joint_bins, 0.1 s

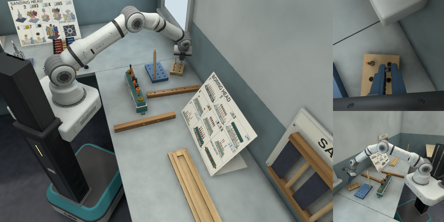R joints 35 62 64 32 42 103, 720 -360 86, 41 15 -90, 35 -94 0, 8. Torso joints 552. Base. Camera -569 -759 1019, 64 24 -73, 39 -92 4

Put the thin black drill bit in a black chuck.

133 121 141 132 128 111 0 128 128 128 128
